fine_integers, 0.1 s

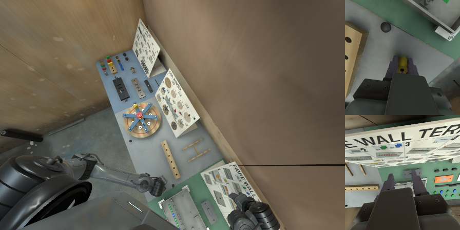R 220 -324 227, 0 0 -100, -50 -87 0, 46. L 83 48 16, 0 0 -100, -96 29 0, 26. Base. Head 29 68. Camera 210 28 968, 33 18 -93, 48 -88 0
21979,-32432,22729,-30349,8115,-38,4590,8288,4837,1609,18754,-25192,6,2605,0,0,0,5043,11850

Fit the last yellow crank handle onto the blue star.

21999,-32449,22743,-30349,8116,-39,4590,8278,4844,1612,18750,-25196,2,0,1,2,0,5019,11849
